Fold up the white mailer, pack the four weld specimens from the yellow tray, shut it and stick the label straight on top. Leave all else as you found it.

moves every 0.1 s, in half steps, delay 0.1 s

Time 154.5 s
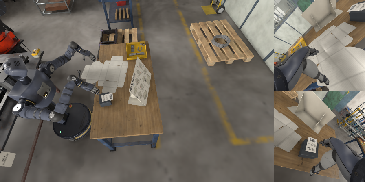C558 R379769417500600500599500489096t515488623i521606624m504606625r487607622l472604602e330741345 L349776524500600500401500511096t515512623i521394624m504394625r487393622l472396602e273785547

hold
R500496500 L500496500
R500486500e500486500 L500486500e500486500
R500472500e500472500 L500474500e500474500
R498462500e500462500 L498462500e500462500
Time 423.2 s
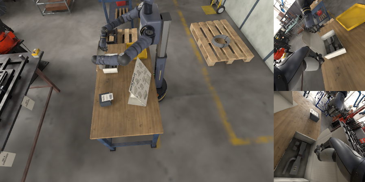C558 R395766550495600500477499403000t535565602i520542563m505540564r490538559l478538555e441732640 L392759488500600500523500403000t534435601i520458563m505459564r490463559l478462554e461684432

R510442565501498494500e507464551 L406500555
R507470591500496496500 L419512566500502502500
R505494609500496498500 L440524582
R503506615500496498500 L465542591498502502500
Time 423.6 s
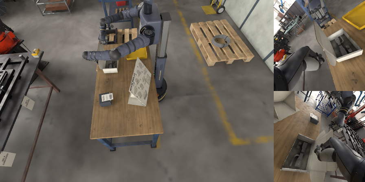C558 R397753565499600500479500402000t535565602i520542563m505540564r490538559l478538555e445725655 L371760503501600501520500402000t534435601i520458563m505459564r490463559l478462554e441690454

R501508611500496498500 L485552593
R500524600500496498500 L495556590
R495546590 L498552580
R488570575500498500500 L499532548
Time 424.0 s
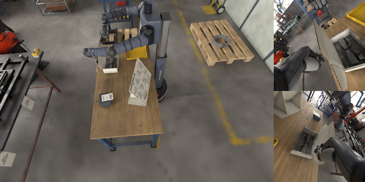C558 R397757589500600500481500402000t535565602i520542563m505540564r490538559l478538555e456724667 L367771524500600499520499402000t534435601i520458563m505459564r490463559l478462554e434697468

R486586563 L502510516
R484592557 L516500500
R485590553 L531498495
R487578545 L549496495e512472463
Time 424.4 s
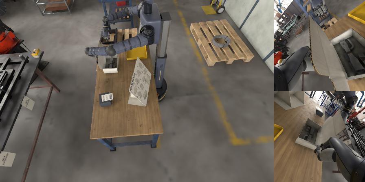C558 R394774602500600499482499402000t535565602i520542563m505540564r490538559l478538555e461727669 L369773528500600499520499402000t534435601i520458563m505459564r490463559l478462554e434697468

R490560537 L561496496
R496534522 L567500493
R499510506 L567506489
L566514486t500500501
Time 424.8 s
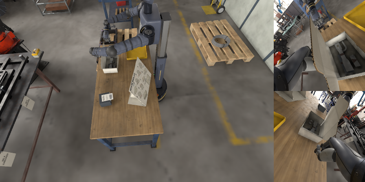C558 R392787610500600499482499402000t535565602i520542563m505540564r490538559l478538555e463731669 L382773527499600499520499402000t534435601i520458563m505459564r490463559l478462554e440689457

L565522488t501500501
L561532492
L553542497
L542548500
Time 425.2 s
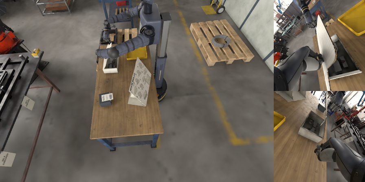C558 R392787610500600500482500402000t535565602i520542563m505540564r490538559l478538555e463730669 L396779525500600500520500402000t534434602i520457563m505459564r490463559l478462554e443688451

L534552499
L528554499
L520544498
L488494499t500502502
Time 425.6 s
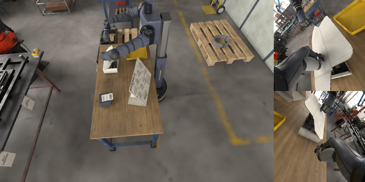C558 R392787610500600500482500402000t535565602i520542563m505540564r490538559l478538555e463730669 L403789525500600500520500402000t535433600i520457563m505459564r490463559l478462554e443693451

L452440495
L429422487t500502503
L422432474
L431450449t499500500
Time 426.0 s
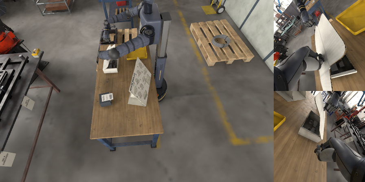C558 R392787610500600500482500402000t535565602i520542563m505540564r490538559l478538555e463730669 L392778523500600500520500402000t535436603i520457563m505459564r490463559l478462554e443689451

L449466423
L474486403
L495498393t500499499
L505506390
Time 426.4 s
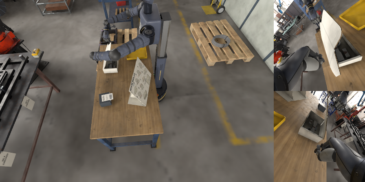C558 R392787610500600500482500402000t535565602i520542563m505540564r490538559l478538555e463730669 L383772505500600500520500402000t534436603i520458563m505459564r490463559l478462554e448691444

L511512395
L529534410500498500500
L547556432500496500500
L555562451500496500500
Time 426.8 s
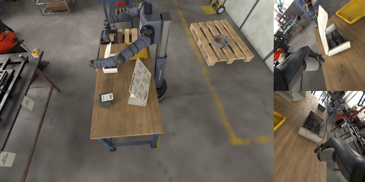C558 R392787610500600500482500402000t535565602i520542563m505540564r490538559l478538555e463730669 L387777483500600500521500402000t534435602i520458563m505459564r490463559l478462554e457695435

L552556465500496500500
L530534481
L511512495
hold
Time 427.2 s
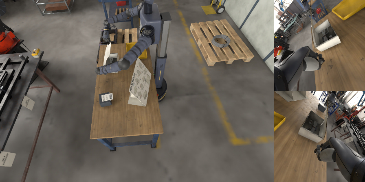C558 R393787610500600500482500402000t535565602i520542563m505540564r490538559l478538555e463730669 L396787477499600500523500403000t534435602i520458563m505459564r490463559l478462554e462699431

hold
hold
hold
R502498498 L500498498
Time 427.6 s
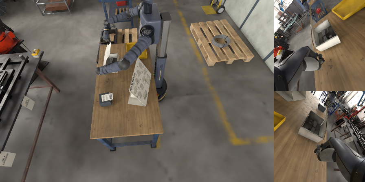C558 R392787610500600500482500402000t535565602i520542563m505540564r490538559l478538555e463730669 L396787477500600500523500403000t534435602i520458563m505459564r490463559l478462554e462699431

R502498498 L502498498
hold
hold
hold
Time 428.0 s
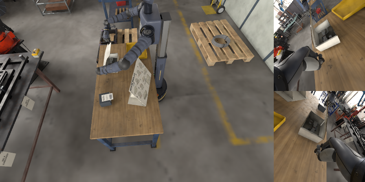C558 R393787609500600500482500402000t535565602i520542563m505540564r490538559l478538555e464730669 L396787477500600500523500403000t534435602i520458563m505459564r490463559l478462554e463698431

R517456490501498506500
R532412477501494514500e518460538
R539396474500494516500
R541398472498494516500 L502498500
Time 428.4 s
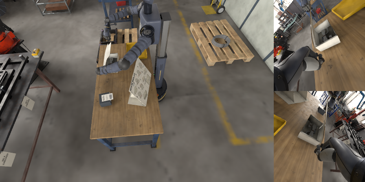C558 R398772606492600500485499401000t535565602i520542563m505540564r490538559l478538555e467724675 L396787477500600500523500403000t534435602i520458563m505459564r490463559l478462554e463699431

R540404464498492516500
R539416452500490518500
R537440429502488518500
R535462407502486520500
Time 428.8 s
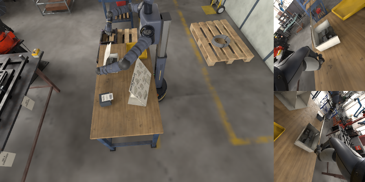C558 R406754595478597500492498400000t535565602i520542563m505540564r490538559l478538555e467719677 L396787477500600500523500403000t534435602i520458563m505459564r490463559l478462554e463698431

R534474397502486520500
R533480395502488518500
R523498394503490514500
R511514395501494510500
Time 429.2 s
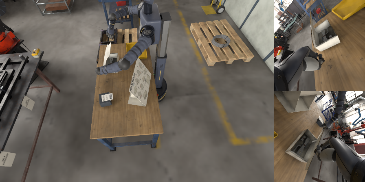C558 R412750571465594499502500400000t535565602i520542563m505540564r490538559l478538555e455726665 L396787477500600500523500403000t534435602i520458563m505459564r490463559l478462554e463698431

R500524403
R494530421
R492526455
R489520487
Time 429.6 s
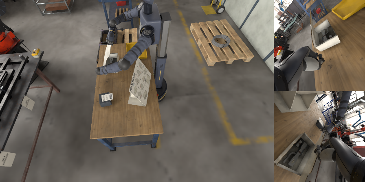C558 R411755554463593499503500400000t535565602i520542563m505540564r490538559l478538555e447733651 L396787477500600500523500403000t534435602i520458563m505459564r490463559l478462554e463698431

R488518501
R488520503
R484524500499500490500
R482526498500498482500
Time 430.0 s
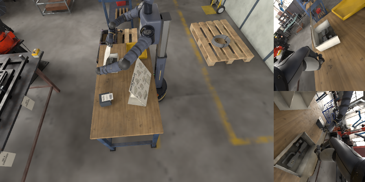C558 R408760554466594499503500400000t535565602i520542563m505540564r490538559l478538555e448734650 L396787477499600500523500403000t534435602i520458563m505459564r490463559l478462554e463698431

R478522500502500484500
R476522502503502490500
R474522501i501500501
R476522502502500496500
